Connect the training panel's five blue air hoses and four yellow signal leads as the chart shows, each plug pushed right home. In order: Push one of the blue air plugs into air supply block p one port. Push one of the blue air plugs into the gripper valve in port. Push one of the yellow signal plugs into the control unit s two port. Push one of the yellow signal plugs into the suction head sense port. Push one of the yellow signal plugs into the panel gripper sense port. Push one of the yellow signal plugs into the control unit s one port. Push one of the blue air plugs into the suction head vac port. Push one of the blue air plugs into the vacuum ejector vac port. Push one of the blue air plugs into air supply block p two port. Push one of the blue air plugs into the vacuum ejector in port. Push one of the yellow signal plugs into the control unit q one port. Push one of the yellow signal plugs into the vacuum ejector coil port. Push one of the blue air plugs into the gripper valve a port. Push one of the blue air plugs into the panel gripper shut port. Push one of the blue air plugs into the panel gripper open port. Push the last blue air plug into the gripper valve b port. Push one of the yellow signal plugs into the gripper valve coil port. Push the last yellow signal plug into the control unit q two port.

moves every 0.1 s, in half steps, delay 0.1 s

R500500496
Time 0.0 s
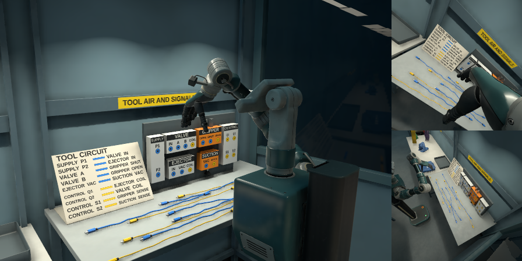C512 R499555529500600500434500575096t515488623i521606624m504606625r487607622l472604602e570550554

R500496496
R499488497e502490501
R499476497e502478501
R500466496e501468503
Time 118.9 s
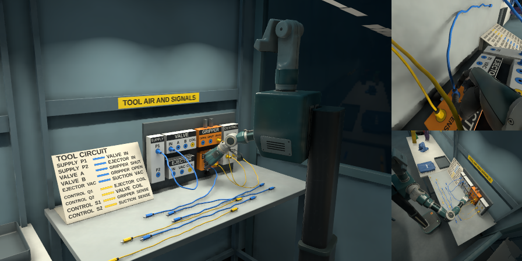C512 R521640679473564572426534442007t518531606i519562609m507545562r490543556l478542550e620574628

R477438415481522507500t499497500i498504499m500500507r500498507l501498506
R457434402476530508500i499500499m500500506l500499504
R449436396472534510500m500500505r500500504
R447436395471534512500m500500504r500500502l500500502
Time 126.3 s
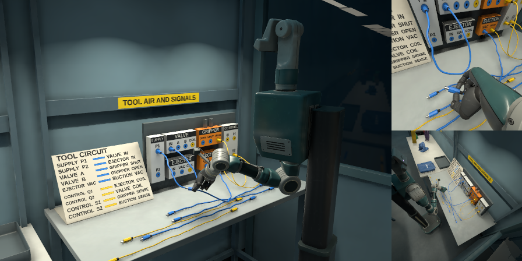C512 R500638580445583489507518598001t517535606i518557607m507545563r490540557l479541552e599622572

R584504598492542502500e563490510
R557514612492548502500r500502499e531494508
R535520621492552502500t502515491i503485491m500500499l500501499e496498507
R509524624489554502500t502511494i503489494e462502511
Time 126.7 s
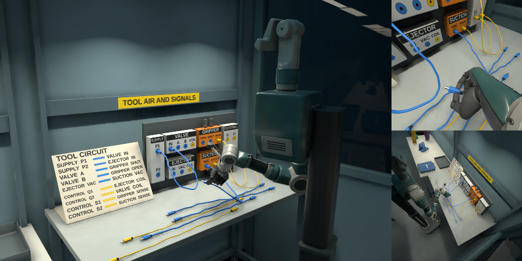C512 R516639603442582501537525589001t517535606i518557607m507545563r490542556l478541551e612621573

R491524622489554502500t502513493i503487492e437504516
R475522613492548502500t502515491i500485490e419500521
R464520598493540500500t503518490i500483489m500500501e415492530
R451512581494528501500t503519488i503482488e419482542
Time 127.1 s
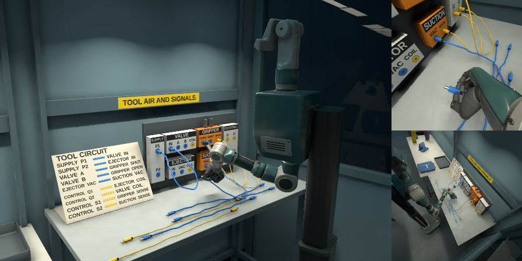C512 R513645630444581516566533567001t517535606i519557607m507545562r490543556l478542551e600621576

R442506562497518501500i503482488e424478539
R438502543e432476537
R437498530t503519489e445472543
R442496526502502501500e449472538
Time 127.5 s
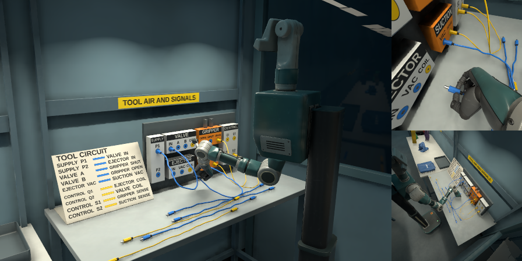C512 R500646643446582520573534559001t518535606i519557607m507545563r490543556l478542550e584617584

R447498525e452472533
R461498512500500500500e468476527
R478496507e483482522
R492498502t503517490i504483489e492490512
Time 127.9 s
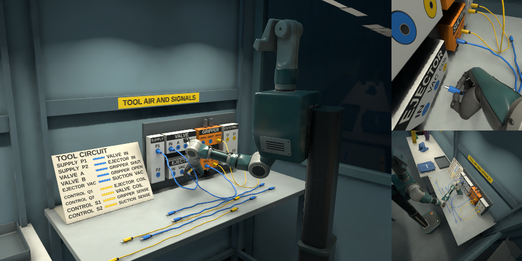C512 R490646647446581521574534558001t518535606i519557607m507545563r490543556l478542550e574611592

R494498501t502513493i502487492m500500499r499501499
Rt502508496i502491496
hold
Ri499491495
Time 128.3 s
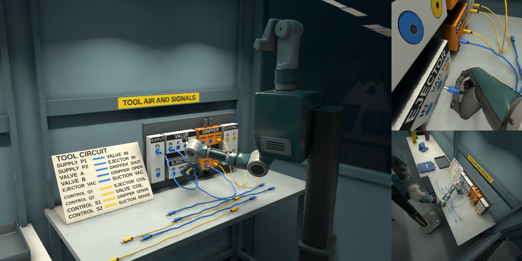C512 R489646648446581521574534558002t518534606i521557608m507545562r489544555l478542550e573610593

hold
hold
hold
hold
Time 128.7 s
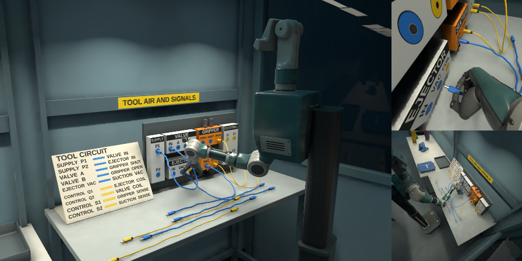C512 R489646648446581521574534558002t519534606i518557608m507545562r489544555l478542550e573610593

hold
R494500501500502500500
R488502504500504500500
R488498507
R492496509
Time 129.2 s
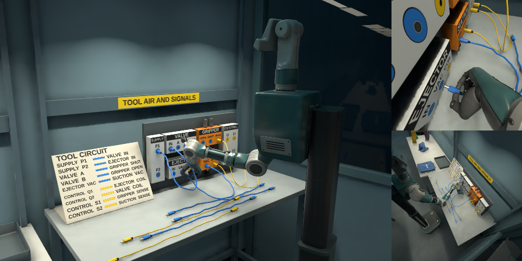C512 R488647649446581522575534557002t519534606i518557608m507545562r489544555l478542550e571609593

R496496507
R498496503
R499494502
R501492503
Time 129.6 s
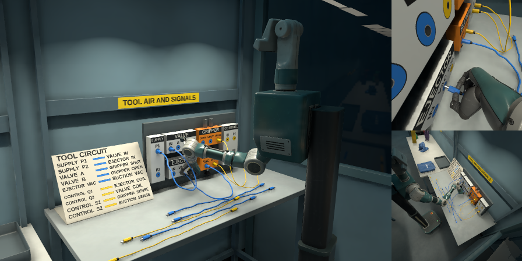C512 R487646651446581522575534557002t519534606i518557608m507545562r489544555l478542550e570608594

R501490503
R501488503t501509496i502490494m500500501
Rt501511494i503488492
Rt501513493i503486491
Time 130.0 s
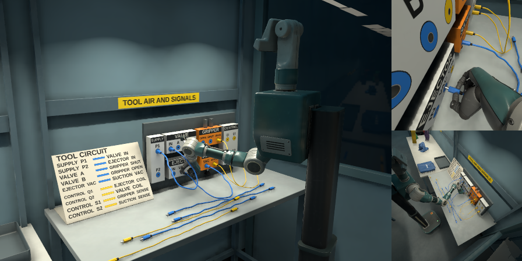C512 R487645651446582522575534557002t518534606i518558608m507545562r489544555l478542550e569608594

Rt502515492i504485490
Rt502517490i504483488
R498496499t502519489i504481487
R495494504
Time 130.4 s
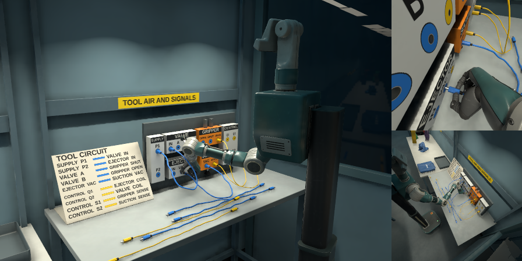C512 R487645651446582522575534557002t518534606i518558608m507545563r489544555l478542550e569608594

R489492509
R486492514i504481486
R483492515
R484492513502500501500
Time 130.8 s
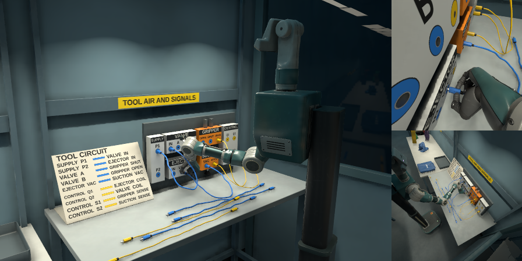C512 R486645653447582521575534556001t516535605i518558608m507545563r489544555l478542550e568607595

hold
hold
hold
R501494496
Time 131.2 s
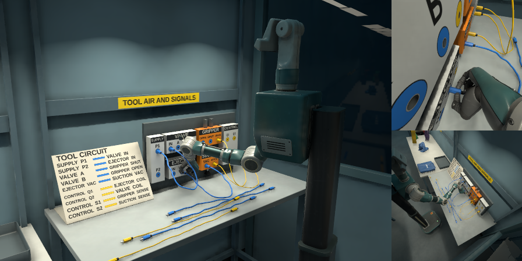C512 R485645654447582522576534556001t515535605i518558608m507545563r489544555l478542550e566606595

R506496487
R506496487
hold
hold
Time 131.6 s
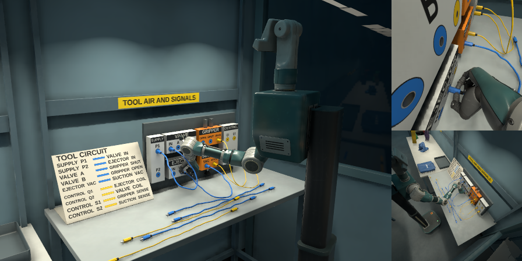C512 R485645653446582522575534556001t517535606i519558608m507545563r489544555l478542550e568607595

R503496492t503514493i503485490
R502496494t501505498i501494497
R501496496t499500500i500501500
R502494494t499499500
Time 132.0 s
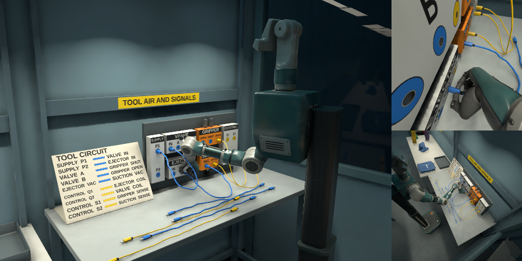C512 R485644653446582522575534556002t518534606i518558609m507545563r489544555l478542550e568607595

R513480484t500498500i500502499
R528462476500496500500t500497499i500501499
R558450474502484501500t500494501i499506499m500499502r500499501l500499501e569518515
R585446477503468502500t500494500i499508500m500499505r501497503l501497503e609518524
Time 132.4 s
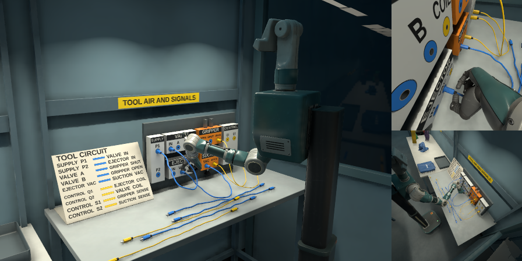C512 R489639650446581521574534558006t517531606i518561608m507545563r489544555l478542550e571608594

R595454458502452501500t500496500i499506500m500498507r500499504l500499504e634516519
R587466430499442504500m500499507r500500506l501498504e639510508
R565482399497438505500m499500506r500499506l501499505e626506495
R543492380498438503500r500500504e608498490
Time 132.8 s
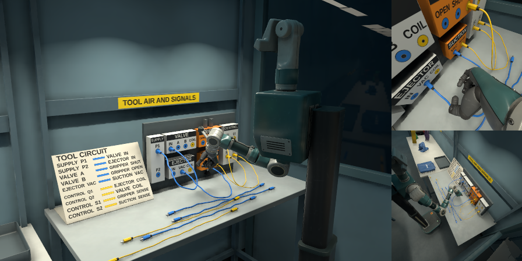C512 R508630638440580501547535581014t517526606i517568608m507543571r490542561l478540555e597612598

R533500371499438502500r500500502l500500503e590492490
R528504370500436500500r500500502l500500502e579488493
R516510371504436498500e558488495
R500520373511436498500e535492497
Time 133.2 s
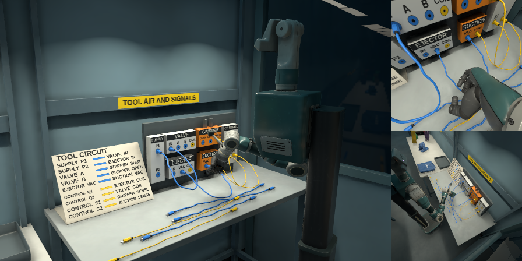C512 R515630610445580474506535594014t517526606i517568608m506543574r490541565l478539559e617611596

R479534376516438498500r500499501e509500494
R463542382519440500500e488510489
R447550388519444503500e469518485
R438556399519448503500e454520482
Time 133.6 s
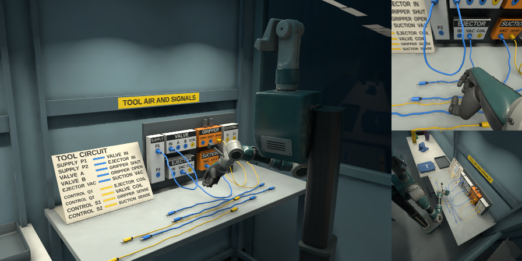C512 R510638584461584463464523591014t517526606i517568608m506543574r490540566l478539559e619611594

R432558419517458504500e444520482
R427554440511470505500e442518483
R430548461505482503500
R435542479503490502500
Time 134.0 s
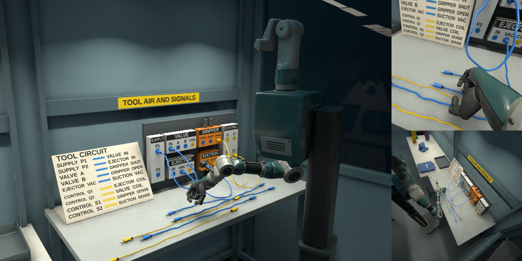C512 R496650569469587462440513579014t517526606i517568608m506543574r490540566l478539559e607616590

R444536490
R457526496
R477512499
R494504498
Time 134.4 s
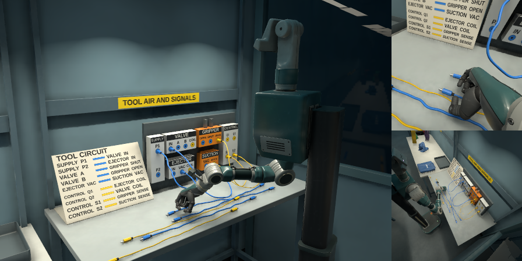C512 R485657567470588462438512577014t517526606i517568608m506543574r490540566l478539559e597618586

hold
hold
hold
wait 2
R493508488
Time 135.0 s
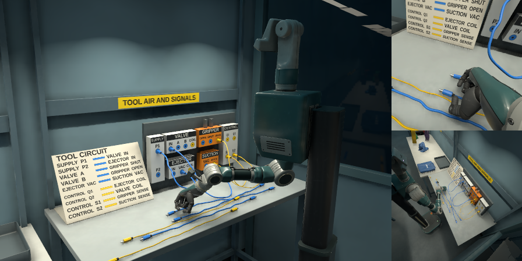C512 R485658567470587462438512577014t517526606i517568608m506543574r490540566l478539559e596618585

R484516480501500498500
R486522478
R491522484
R497522493
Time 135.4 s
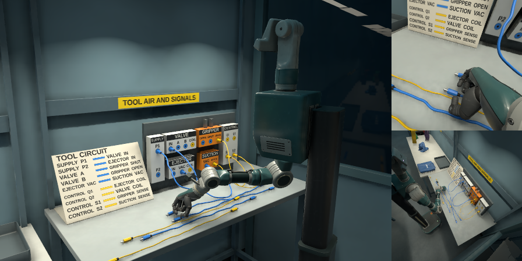C512 R482661564471588462438512577014t517526606i517568608m506543574r490540566l478539559e594619583

R499520497
R499518497
R501514496
Re499498504
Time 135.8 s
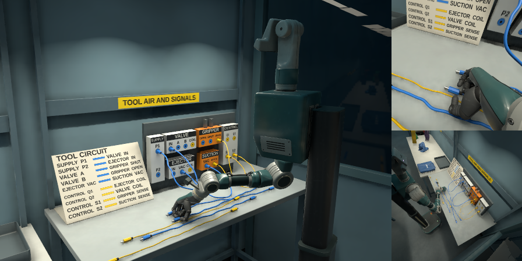C512 R482665564470588462438512577014t517526606i517568608m506543574r490540566l478539559e593620581

R502508497
hold
hold
R500502500
R498500503
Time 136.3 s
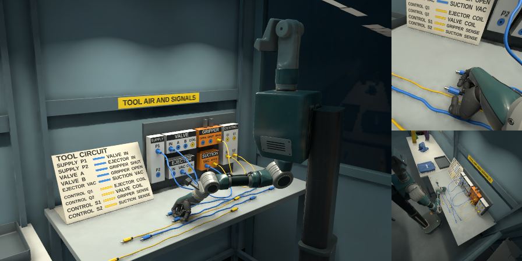C512 R482665564470588463438512578014t517526606i518567607m506543574r490540566l478539559e593619582

R493500507500502500500
R493500507502502501500
R494504506507500504500i499502502
R498504503510500507500
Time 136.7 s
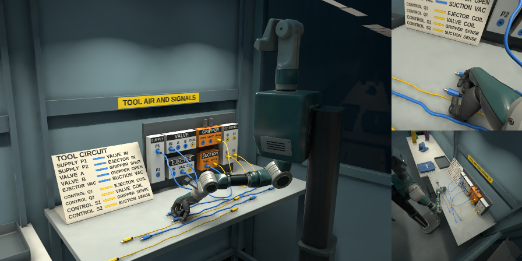C512 R481665565469588464438511578014t517526606i518567607m506543574r490540566l478539559e592619582

R500504500508500506500
hold
R501504498500500500500
Ri499503501
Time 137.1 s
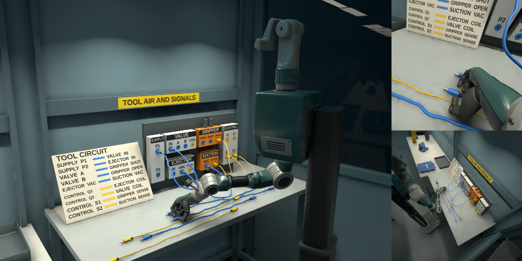C512 R480666566466588468438505578014t517526606i517566608m506543574r490540566l478539559e593620581

Rt500503500i500498501
R501502498t500505500i500495500
hold
R502500497t500503500i501495500
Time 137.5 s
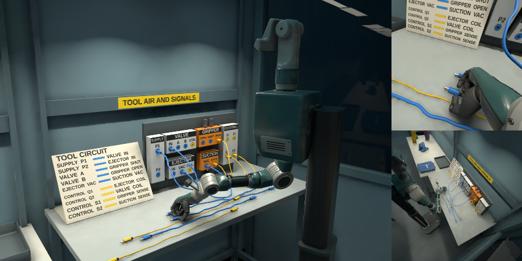C512 R480666566466588468438505578009t517530606i518564608m506543574r490540566l478539559e593620581

R501498496t500502500i501495500m500500501
R501498496t500502500i501495500
Rt500502500i500495500
Rt500502499i500497498
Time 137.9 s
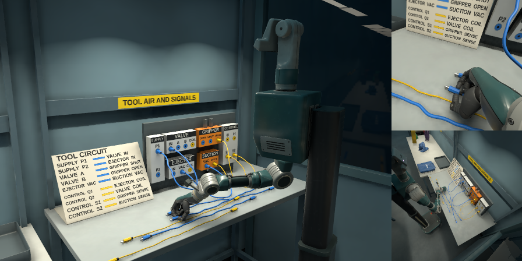C512 R480665566466588467438505578004t517532606i519559608m506543574r490540566l478539559e593620581

Rt502510495i502490494m500500498r500500497l501500498
R501496498t502517490i503484489m500500497
R499474497t503518489i504483488m500500497r500500497l501500497
R497448498500506500500t502519490i503481488m500500497r500500497
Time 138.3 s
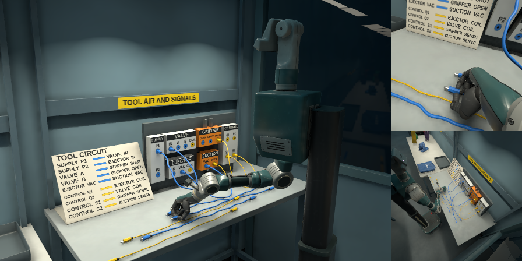C512 R480665566466588467438505578001t517534605i520558608m506543572r490540564l479539558e593619581

R488436499496524502500t503519490m501500497r500500497l501500497e482504483
R480436501493542503500m500500497r500500497e468510457
R473446501492556502500i504481487m500500497r500500497l500500498e454514436
R468456505489562502500m500500497r500501497l500500498e442510425
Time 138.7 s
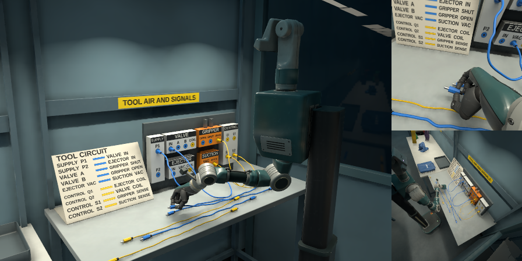C512 R477651567458587472456508590001t517534606i519557608m506543568r490540560l479539554e590620577

R463466516489564502500e429498448
R456470533489564502500m500500497r500501498l500501498e416482478
R445476562492564502500e404466518
R439484582492562502500e397450547
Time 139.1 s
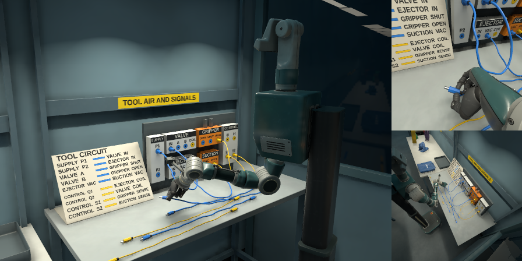C512 R468644573447584487501516599001t517534606i519557608m506543564r490541557l479540552e576620567

R445488593492560502500m500501499r499501499l500501499e406442558
R461490592491556503500e420442552
R477492585491552503500t503520488i504480486m500502499r500502499l500501500e437446545
R490494580492550502500e449448541
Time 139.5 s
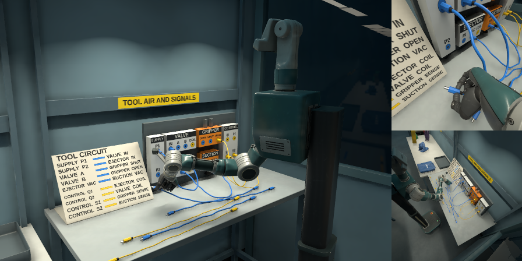C512 R457642594444583506542523588001t517534606i519557608m506544563r490542556l478541551e556609577

R500496579492546502500e461452541
R509498580493540500500e472460534
R513498578494532501500e482472524
R515500572497524501500e490480519
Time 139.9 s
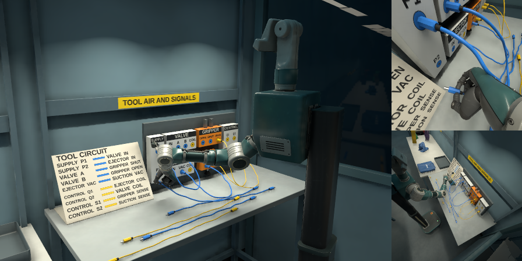C512 R457642612447583519568528568002t516535606i519557608m506545562r490543556l478541551e548599585

R515500558497516501500
R510500543497510501500
R506500523
R505500511501502498500
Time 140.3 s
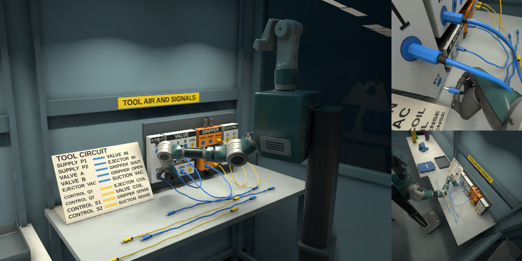C512 R459642624449583523575530560002t516535606i519557608m506545562r490543556l478541551e547596589

hold
hold
hold
hold
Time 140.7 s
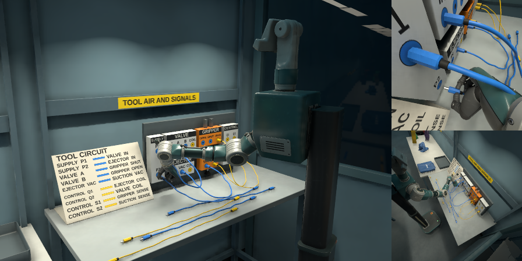C512 R460642625450583523575529559002t516535606i519557608m506545562r490543556l478541551e547596589

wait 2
R498498499500504500500
R497496501500508500500
R496496502498510499500
R496498499498510499500
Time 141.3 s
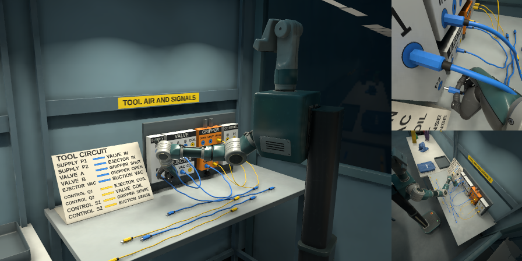C512 R459642626451583525577529556002t516535606i519557608m506545562r490543556l478541551e545595589

R496498499499510497500
R496496502499510497500e477474499
R495496504
R496498507500502500500e486480507
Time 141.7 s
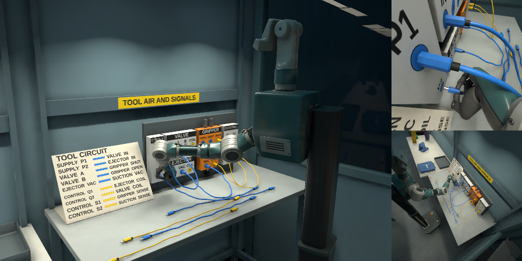C512 R458642627454584528582528550002t516535606i519557608m506545562r490543556l478541551e541591588

R497498505e490482508
R497496505e490484508
R498492503
R501488503
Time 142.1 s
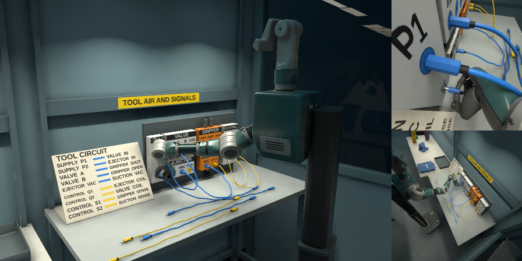C512 R457642628454585528582528550001t516535606i519557608m506545562r490543556l478541551e539588589

R499488502
hold
hold
hold
R495494504
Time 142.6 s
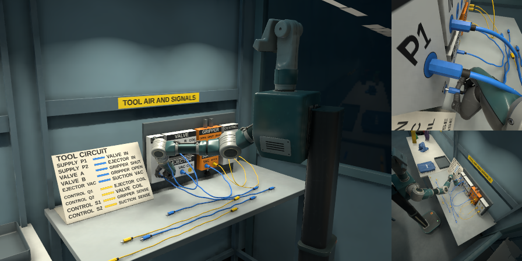C512 R457641629454585527582528550001t515535606i519557608m506545562r490543556l478541551e539588590

R491492511
R486492514e477468502
R483492518e476464503
hold
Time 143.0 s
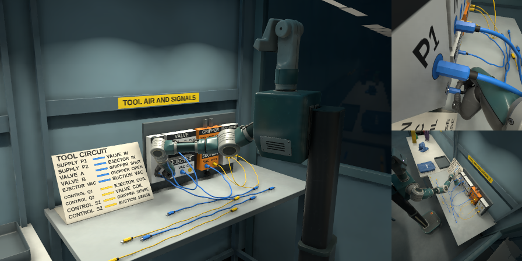C512 R456641630455585527582528550001t514535606i519558608m506545562r490543556l478541551e537585590

hold
R492492509
hold
R493492507
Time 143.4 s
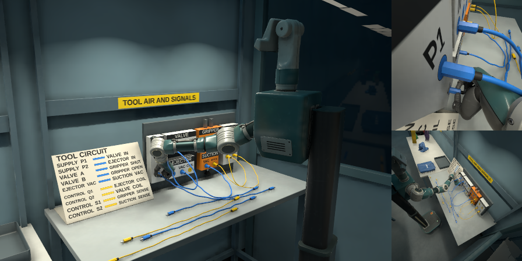C512 R456641631455585527582528549001t514535605i518558609m506545562r490543556l478541551e536583590

R499494497
R508494488
R508496488e512506510
R507496490500500500500
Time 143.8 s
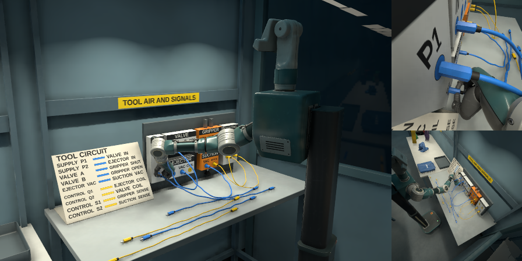C512 R456641631454584528582528550001t515535606i519557609m506545562r490543556l478541551e538585591

hold
hold
Rt503516491i503483489
R503496495t501506497i501494497
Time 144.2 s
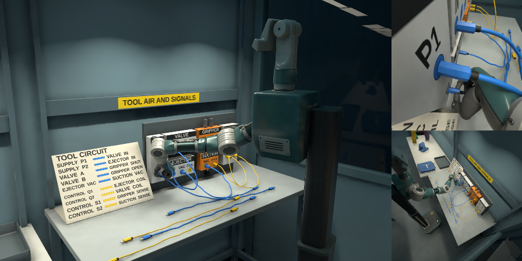C512 R456641630454585528582528550001t516535606i519557609m506545562r490543556l478541551e538585592

Rt500499500i500501500
R503494492t500499500
R509480482t500498500i500502500
R513468466500498500500t500497499i500502499
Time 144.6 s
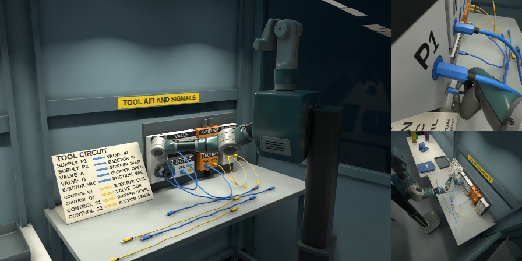C512 R457640630454585528582528550004t516534606i519560610m506545562r490543556l478541551e538585592

R495472435501490496500t500494500i499506499m500499502r500499501l500499501
R474484406501480491500t501493500i499508499m500498506r500497503l500499504e474492473
R466492381502468489500t501496500i499506499m500498507r500498506l500499503e471480478
R473494374503458488500t501499500i499502499m500499507l501499506e477472495
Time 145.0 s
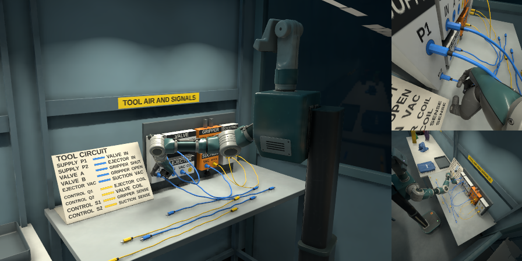C512 R454635614455586523577525558013t516527606i518567608m506544567r490541558l478540554e538586591

R490492371501452488500m500500505r500500503l501499504e488476507
R507488373497446491500m500500504r500500502l501499504e501492513
R530482383493442493500r500500502l500500502e522508524
R553476398490440493500r500500502e538514540
